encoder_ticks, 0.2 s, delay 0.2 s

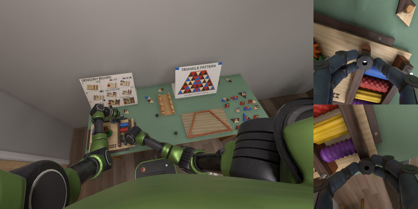R joints -53 3 77 21 -45 146, 329 154 85, -1 -1 -100, -23 -97 1, 20, tips 0 -19 145, 12 17 146, -12 20 146. L joints 12 10 68 41 -80 82, 520 241 83, 0 0 -100, 22 -98 0, 23, tips 0 21 145, 12 -20 146, -12 -19 146. Torso joints 837. Base. Camera 99 -9 1025, 48 -8 -88, -16 -99 0
1445,2078,2929,2287,1534,3711,20,0,-19,145,12,17,146,-12,20,146,2182,2166,2817,2511,1136,2986,23,0,21,145,12,-20,146,-12,-19,146,837,0,0,2048

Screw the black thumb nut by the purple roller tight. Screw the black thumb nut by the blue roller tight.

1501,2147,2873,2503,1200,3127,24,0,-21,145,12,19,146,-12,23,146,2144,2293,2635,2330,861,2485,4,0,2,137,12,-5,141,-12,-4,140,837,0,0,2048
